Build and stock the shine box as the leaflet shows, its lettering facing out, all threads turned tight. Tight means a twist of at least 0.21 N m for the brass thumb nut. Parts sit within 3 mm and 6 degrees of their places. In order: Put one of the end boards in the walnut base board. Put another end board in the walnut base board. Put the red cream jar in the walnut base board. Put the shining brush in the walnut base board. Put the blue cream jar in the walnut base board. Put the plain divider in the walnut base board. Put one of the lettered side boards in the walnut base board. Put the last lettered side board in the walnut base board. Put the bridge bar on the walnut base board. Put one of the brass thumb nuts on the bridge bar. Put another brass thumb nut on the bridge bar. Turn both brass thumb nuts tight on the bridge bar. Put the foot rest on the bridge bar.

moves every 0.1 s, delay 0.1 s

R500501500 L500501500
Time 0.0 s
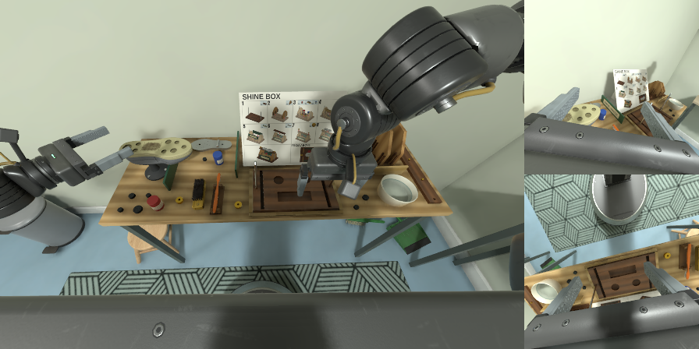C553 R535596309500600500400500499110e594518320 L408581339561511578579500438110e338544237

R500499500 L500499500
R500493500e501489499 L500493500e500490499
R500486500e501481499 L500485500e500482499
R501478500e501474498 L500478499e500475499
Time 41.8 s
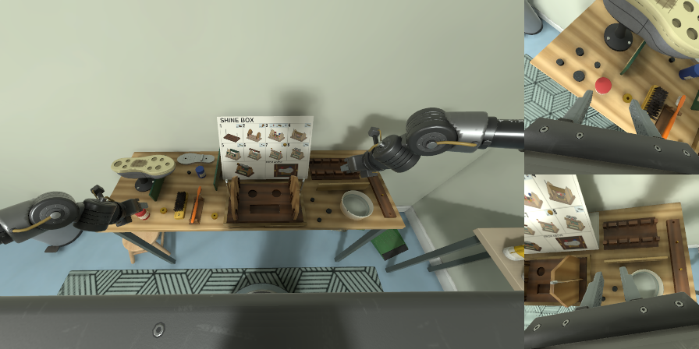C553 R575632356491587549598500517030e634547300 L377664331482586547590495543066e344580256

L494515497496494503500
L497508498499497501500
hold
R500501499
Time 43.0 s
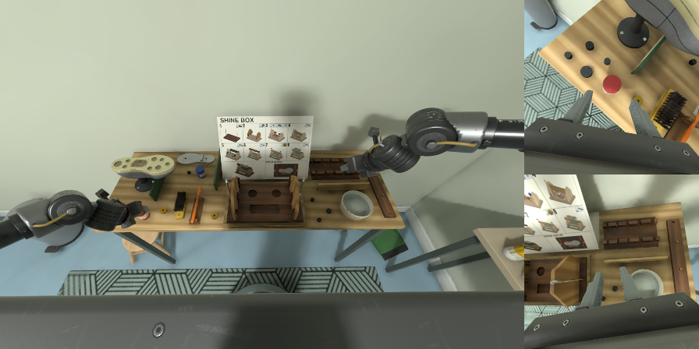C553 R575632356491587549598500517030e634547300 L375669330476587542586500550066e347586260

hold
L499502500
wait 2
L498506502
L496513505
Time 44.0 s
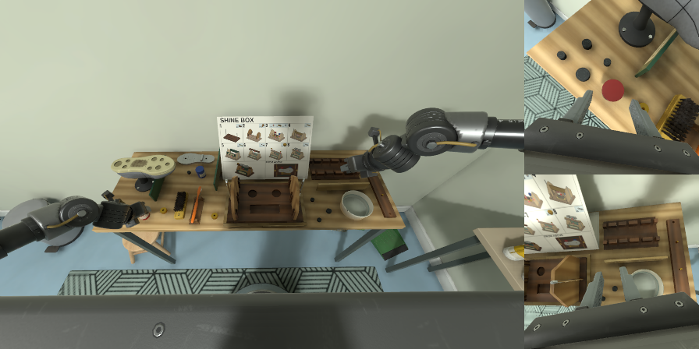C553 R575632356491587549598500517030e634547300 L373677334476587542586500550066e349590261

L496518508
L497510504
L499504502
L500502500
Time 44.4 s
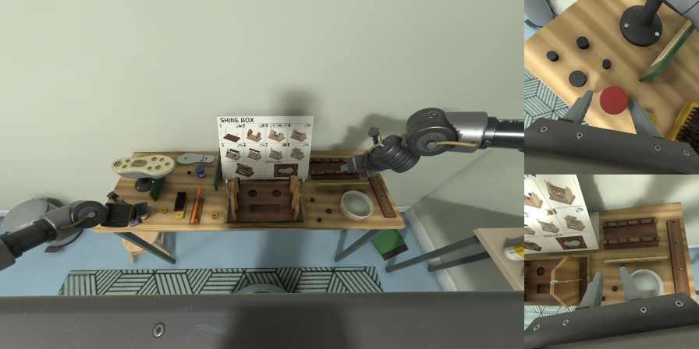C553 R575632356491587549598500517030e634547300 L371685337476587542586500550066e351594262

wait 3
L500501500500500500494
hold
hold
L500502500500500500494
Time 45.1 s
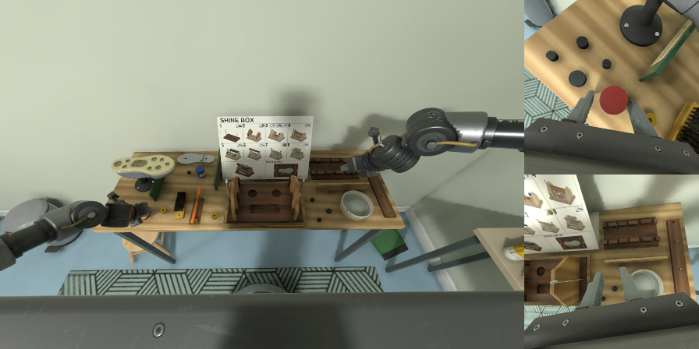C553 R575632356491587549598500517030e634547300 L371685337476587542586500550060e351594262

hold
L500501500500500500494
hold
L499501500500500500494
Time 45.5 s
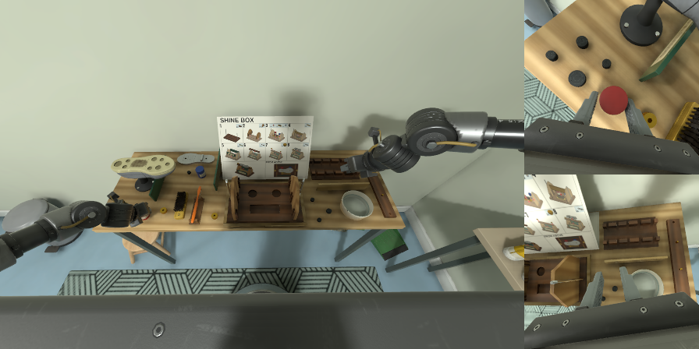C553 R575632356491587549598500517030e634547300 L371685337476587542586500550048e351594262

hold
L500501500500500500494
hold
L500501500500500500494
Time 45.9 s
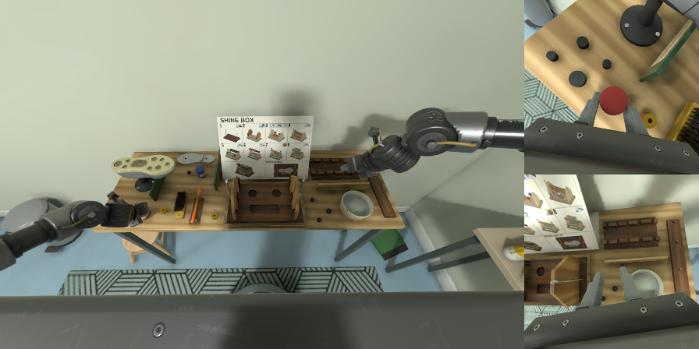C553 R575632356491587549598500517030e634547300 L371685337476587542586500550040e351594262

L500499500
L500494500
L500485500
L501475500
L507467501500501500500
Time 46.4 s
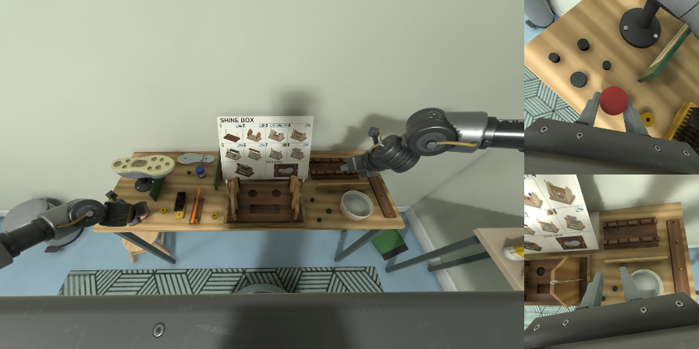C553 R575632356491587549598500517030e634547300 L371682337476587542586500550039e351593262

L514463503500502500500e496483510
L525462506500503500500
L535464508499504500500
L543467510499505500500
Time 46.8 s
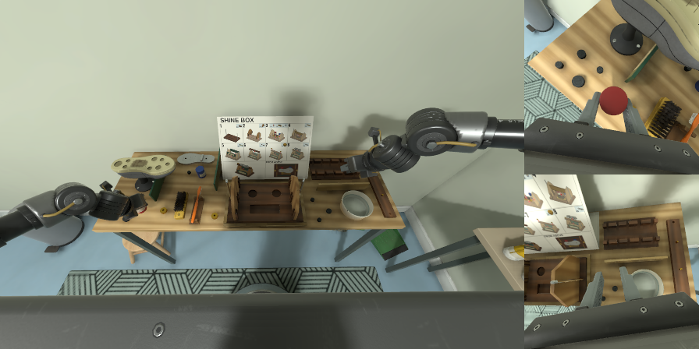C553 R575632356491587549598500517030e634547300 L376668338477587543588499548039e349587265

L546469511499506500500e518496545
L547469511500506500500e520485552
L545471511500506501500e519470557
L544475510500506501500e523456560
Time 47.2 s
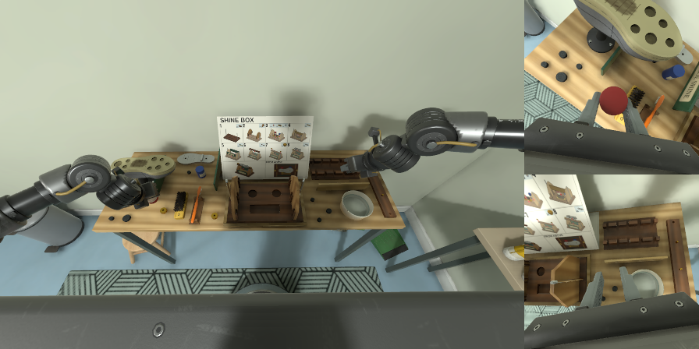C553 R575632356491587549598500517030e634547300 L394654342481587544591499541039e355586280

L546476511499506500500e529450560
L550477511499506500500e537450559
L553479512499507500500e545455554
L555481512500507501500e551456551
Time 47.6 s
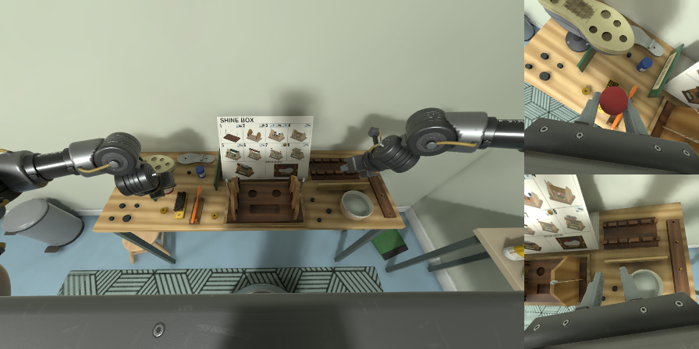C553 R575632356491587549598500517030e634547300 L412644346484587546594499534039e366569303

L555482512500507500500e554454543
L556482512500507500500e558452539
L555483512499507500500e558453530
L556485512499507500500e559452523
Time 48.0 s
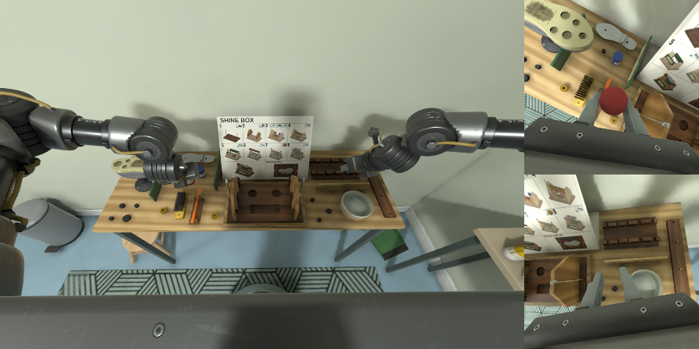C553 R575632356491587549598500517030e634547300 L431637350488587547597500525039e388552321

L556488512500507500500e559456517
L557492512500508500500e557473513
L557496512500508500500e548488509
Re498495501 L558500512500508499500e545500508
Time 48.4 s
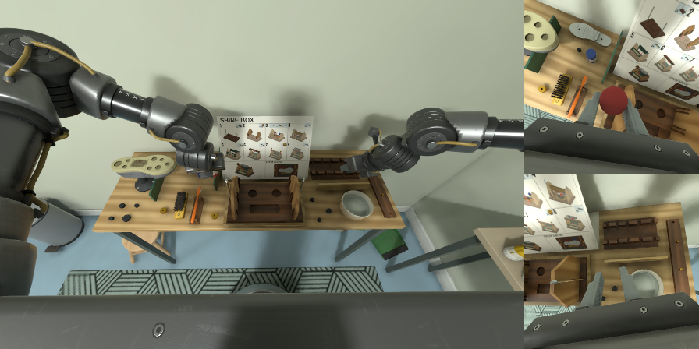C553 R575632356491587549598500517030e634547300 L453632355492587548599500516039e412537329

L555504512500507499500e544504506
L552507511500507499500
L542515508501506500500
L530525505501504500500
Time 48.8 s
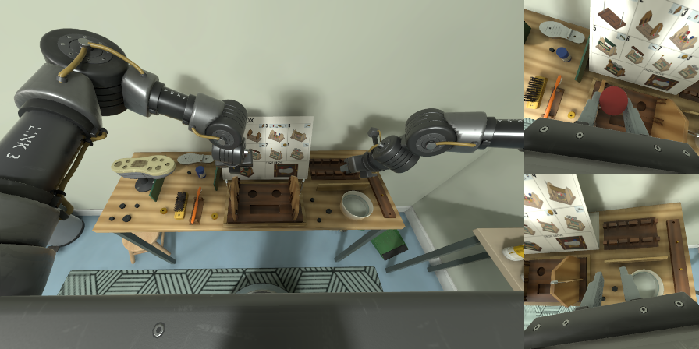C553 R575632356491587549598500517030e634547300 L479633360498588548600500504039e430540331

L516536503e512532501
L506544502500501499500e504535502
L500548501
L499548500
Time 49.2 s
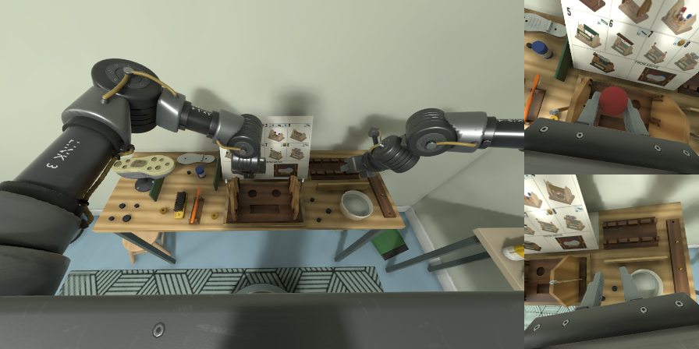C553 R575632356491587549598500517030e633546300 L487645362499588548600500501039e437551332

L499549499
L500548499
L500544500
L500538500
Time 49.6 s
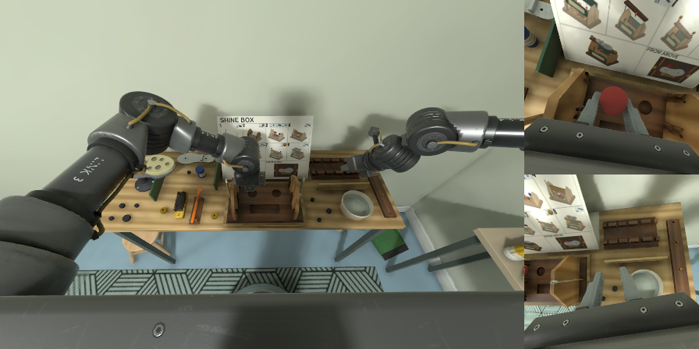C553 R575632356491587549598500517030e633546300 L487664362500588548600500501039e438566331

L499527500
L499517499
L500508499
hold
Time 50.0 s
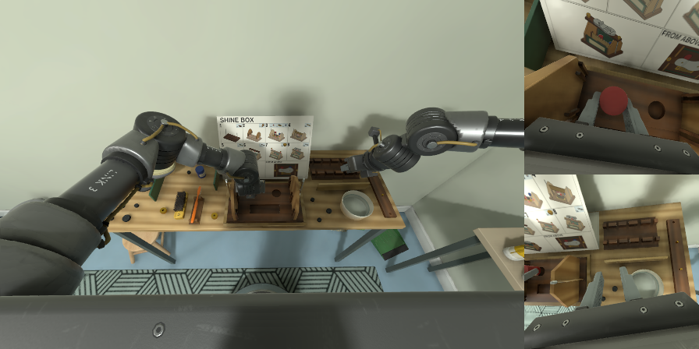C553 R575632356491587549598500517030e634546300 L487675362500588548600500500039e439575329

hold
hold
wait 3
L500502500
L500504500
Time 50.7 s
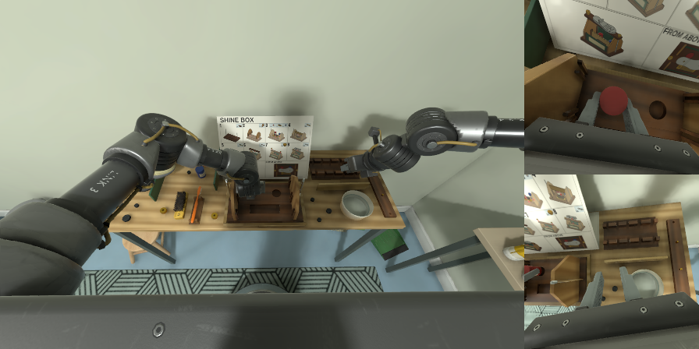C553 R575632356491587549598500517030e634546300 L487676362500588548600500500039e439575329

L500506499
L500507499
L500509499
L500510500
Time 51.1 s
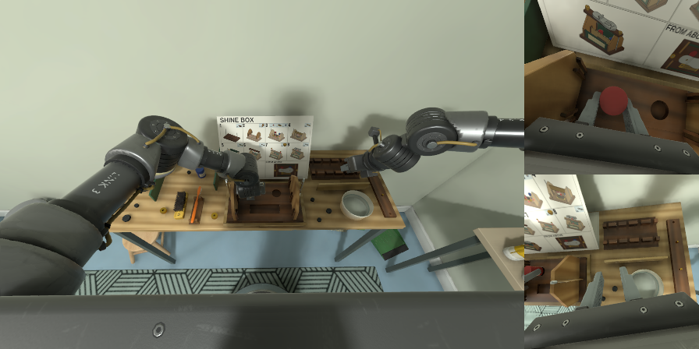C553 R575632356491587549598500517030e634546300 L487678362500588548600500500039e440576328

L500510500
L500509500
L500508499e499506498
L500505500e497506498
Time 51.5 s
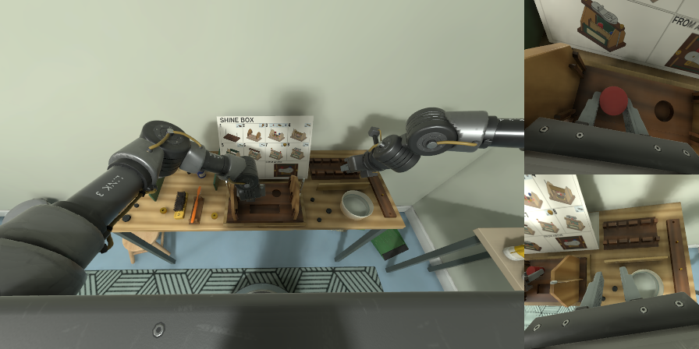C553 R575632356491587549598500517030e633546300 L487682362500588548600500500039e440579328

L500504499e497504499
L500504500499500500500e498501500
hold
hold
